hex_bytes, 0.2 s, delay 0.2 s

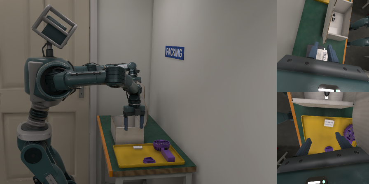R -10 459 1484, 0 100 0, 89 0 46, 82. L -19 355 1954, 10 82 -56, -98 -1 -20, 30. Base. Camera 594, 1 17 98, 100 -3 0

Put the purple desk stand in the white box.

5EF7EA9017FD80D730423800800800800800800B90800800800
